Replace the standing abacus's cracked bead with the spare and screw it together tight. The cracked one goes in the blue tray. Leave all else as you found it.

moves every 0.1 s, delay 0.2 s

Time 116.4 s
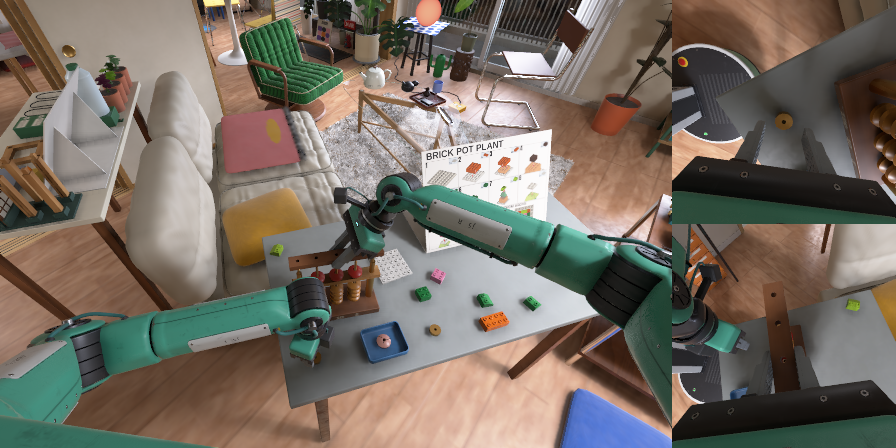C548 R497649358443581488480500598027e603598307 L487689321500600499534501594049e398631295 E507547

hold
R499499499
hold
R499500499
R499500499
hold
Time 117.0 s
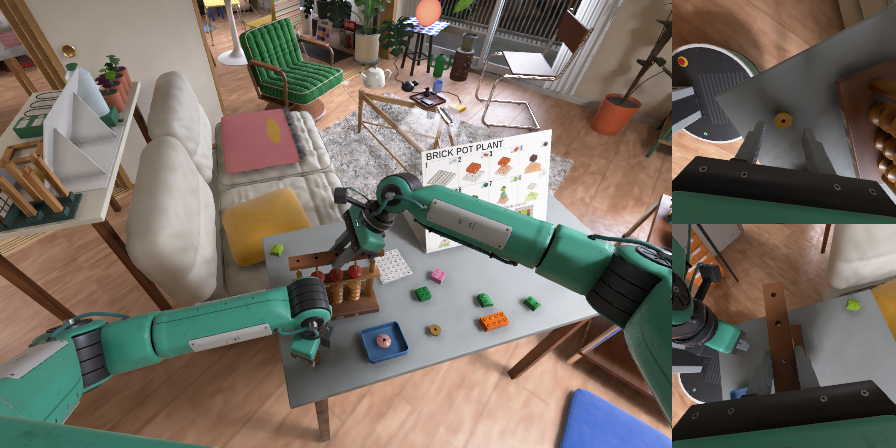C548 R497649358443581488480500598027e603598307 L487688321500600499534501594049e398631296 E507547

hold
R501500498
R501501498
R501503498
R501504498
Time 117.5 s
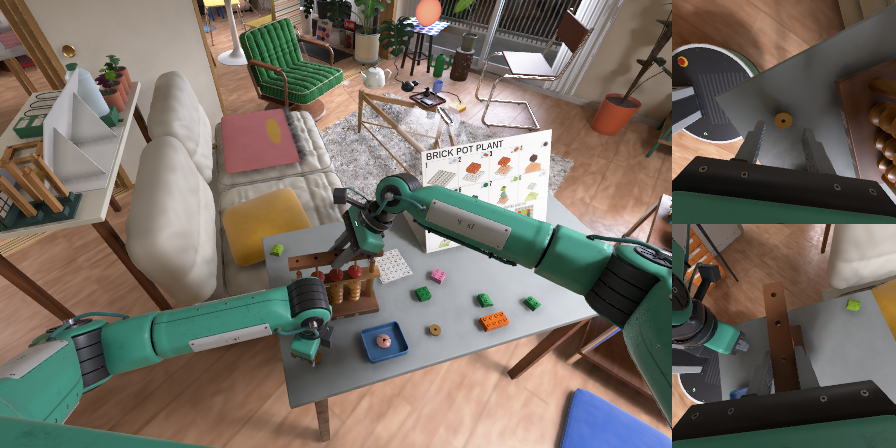C548 R497649358443581488480500598027e603598307 L487688321500600499534501594049e398631296 E507547

R500505499
R500506499
R500506499
R500505499
